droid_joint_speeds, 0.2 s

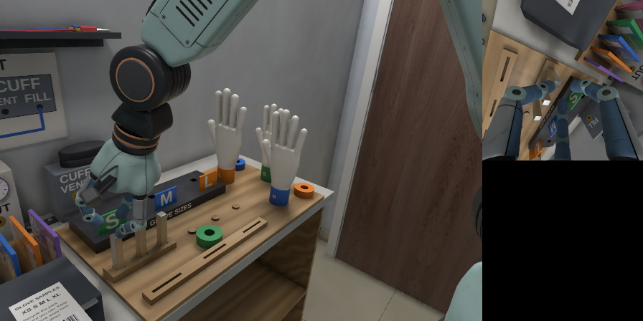R joints -13 16 117 -6 21 24, 481 112 114, 33 7 -94, 94 -12 32, 27, tips 0 -22 146, 19 11 146, -19 11 146. Torso joints 276. Camera 83 372 424, 50 -77 -40, -82 -57 7

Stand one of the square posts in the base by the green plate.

[0.02, 0.19, -0.32, 0.21, 0.51, -0.21, 0.81, 0.000, 0.000, 0.000, 0.000, 0.000, 0.000, 0.000, 0.000, 0.000, 0.000]
